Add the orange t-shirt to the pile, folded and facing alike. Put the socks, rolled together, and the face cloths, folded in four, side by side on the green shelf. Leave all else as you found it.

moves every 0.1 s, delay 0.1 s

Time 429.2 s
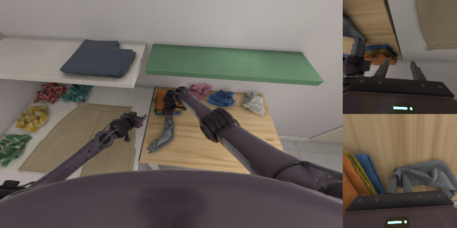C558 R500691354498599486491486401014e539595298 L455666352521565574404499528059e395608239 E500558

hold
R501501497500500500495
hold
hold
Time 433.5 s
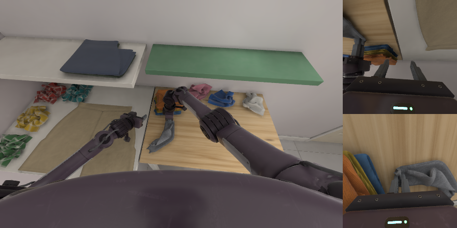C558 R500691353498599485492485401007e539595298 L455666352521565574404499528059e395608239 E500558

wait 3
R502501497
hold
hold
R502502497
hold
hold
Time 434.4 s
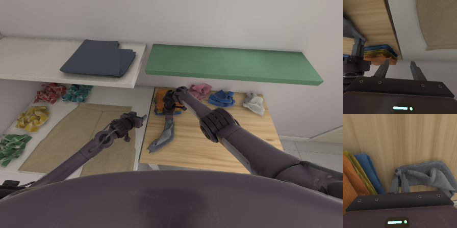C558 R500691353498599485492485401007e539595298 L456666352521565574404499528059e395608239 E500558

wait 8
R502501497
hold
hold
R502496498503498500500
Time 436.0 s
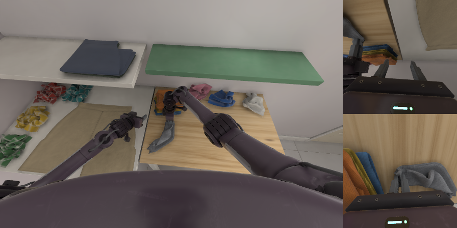C558 R500689352500600491498491400006e544600294 L456666352521565573404499528059e395608238 E500558

R506483491507488500500
R506481492508487500500
R507479493508487501500
R510476493509488502500
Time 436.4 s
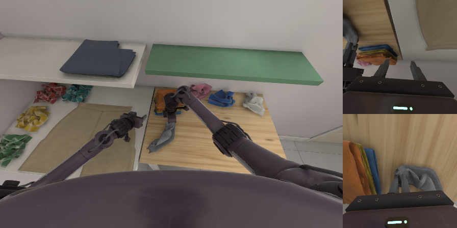C558 R502682349499600503516503401006e554608289 L455666352521565574404499528059e395607239 E500558

R513473493511488504500
R516470492512488505500
R519467492512488505500
R521464493513488505500e542500486
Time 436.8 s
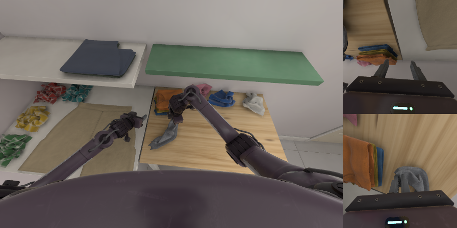C558 R507670346493598518533520408006e567613281 L455666352521565574404499528059e395608239 E500558

R521462495513488505500e550490492
R521461496512490506500e554480497
R520460497512493507500e553474496
R518458499512496507500e544478490
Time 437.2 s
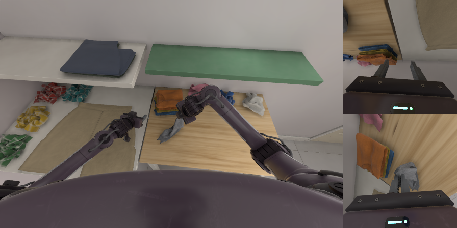C558 R516654344481592535546540421006e588610277 L455666352521565574404499528059e395608239 E500558

R517457500511498507500e534484485
R517457501511499508500
R517458502511499507500
R516458504510499507500
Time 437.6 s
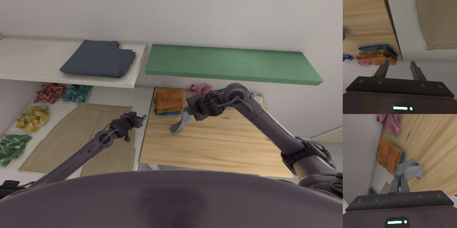C558 R524636344469581549543558431006e605601270 L455666352520565574404499528059e395608239 E500558

R516458505510499507500
R515461505509499506500
R513462505509499505500
R512464505508500505500e509494489
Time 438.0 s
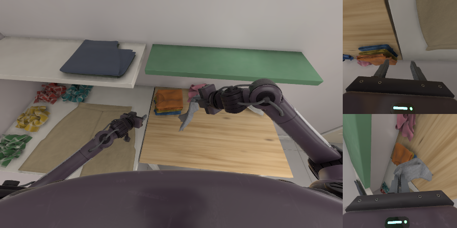C558 R530618346461570560538572441006e615594263 L455666352520565574404499528059e395608239 E500558

R511467505507500505500e506496490
R509471505506499504500
R508475504505499503500
R505486502503500502500
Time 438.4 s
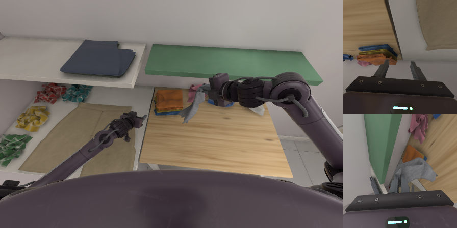C558 R535603349456560567534580450005e619590259 L455666352520565574404499528059e395608239 E500558

hold
R500499499
hold
hold
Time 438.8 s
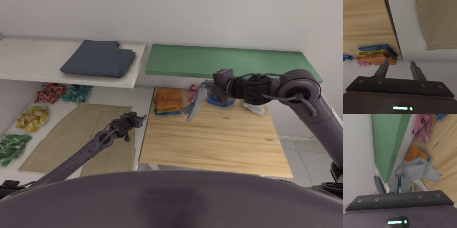C558 R537600349455558568532582452005e620589258 L455666352520565574404499528059e395608239 E500558

hold
R499500499
R499501499
hold
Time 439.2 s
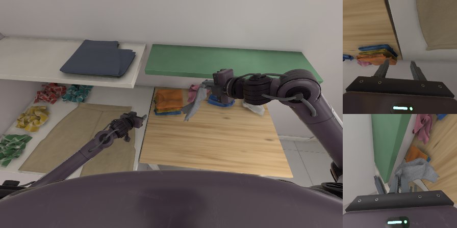C558 R536600349455558568532582452005e620589258 L455666352520565574404499528059e395608239 E500558

hold
R500499499
hold
hold
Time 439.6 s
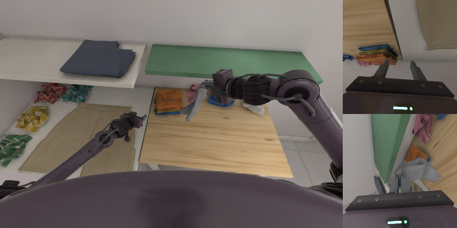C558 R536600349455558568532582452005e620589258 L455666352520565574404499528059e395608239 E500558

hold
hold
hold
hold
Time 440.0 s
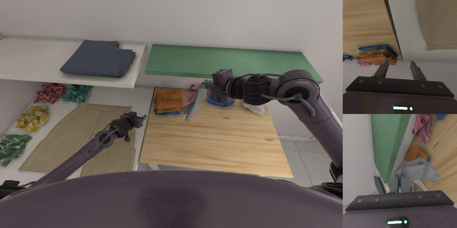C558 R536600349455558568532582452005e620589258 L455666352520565574404499528059e395608239 E500558

L501498498501502502520
L502496498502504504500
L502495498503505504500
L502494498504506505500
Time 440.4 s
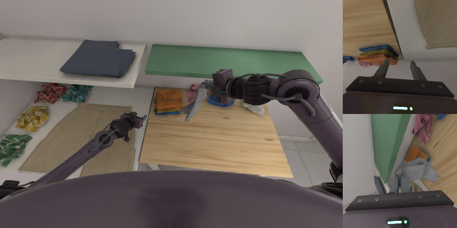C558 R536600349455558568532582452005e620589258 L456665352521564574405496531059e394607239 E500558

L503494497504507505500
L503494497504507506500
L503494497504507506500
L504493497504508506500
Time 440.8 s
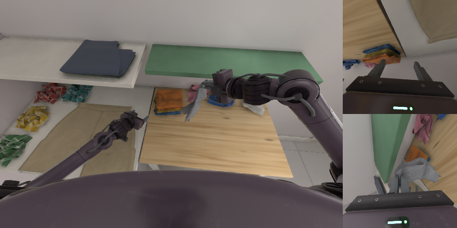C558 R536600349455558568532582452005e620589258 L457663351523562575409486539079e392605239 E500558

L504493497505508507500
L504493497505508507500
L504493497505509507500
L504493497505509508500
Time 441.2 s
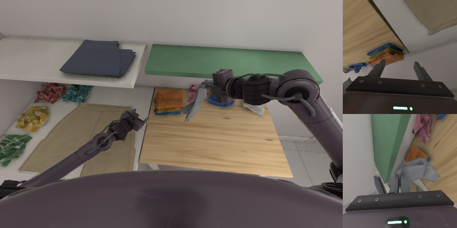C558 R536600349455558568532582452005e620589258 L458660350526559576417474549079e390603240 E500558

L504492497505509508500
L505492496506510508500
L505493496506510508500
L505492496506510509500
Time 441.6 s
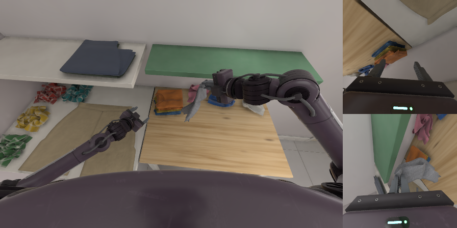C558 R536600349455558568532582452005e620589258 L460657349530556577429460557079e387600241 E500558

L505491497506511509500
L506492496506511509500
L506493496506511509500
L506492496506511510500
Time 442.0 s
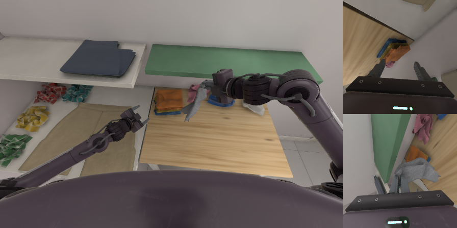C558 R536600349455558568532582452005e620589258 L463654348535554577445446563079e385597242 E500558

L506492496507512510500
L507492496507512510500
L507492496507512510500
L507492496507512510500
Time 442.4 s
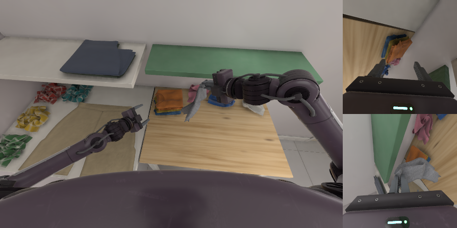C558 R536600349455558568532582452005e620589258 L466651347541552575466432565079e383594244 E500558

L507493496507512510500
L507493496507513510500
L507493496507513511500
L508493496507512511500
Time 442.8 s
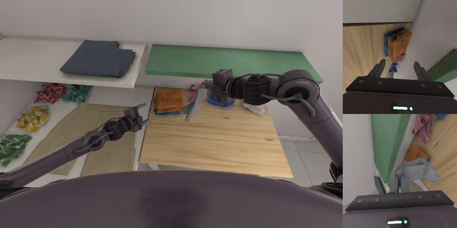C558 R536600349455558568532582452005e620589258 L469648345547551572490422561079e382591245 E500558

L508493496507512510500
L508493496507513511500
L508494496507513511500
L508494496507513511520
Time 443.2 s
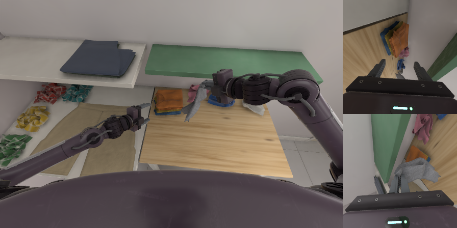C558 R536600349455558568532582452005e620589258 L472645344552552568515416552079e381589248 E500558

L508495496508513510500
L508495496509512509500
L508495496510512509500
L509495495511512508500
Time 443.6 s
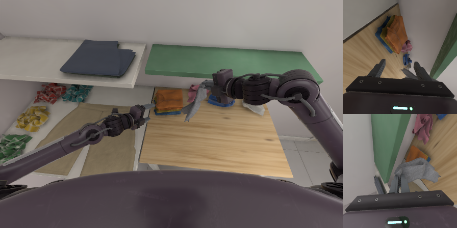C558 R536600349455558568532582452005e620589258 L476643343557552564537415536080e380588250 E500558

L509495496512512507500
L509494496512512507500
L509495496512511508500
L509496496512511508500
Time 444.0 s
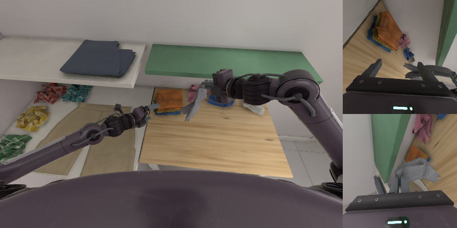C558 R536600349455558568532582452005e620589258 L480641341562548562552416513099e380588251 E500558

L509496496512511507500
L509495496511511507500
L509495496511511507500
L510496496511512507500
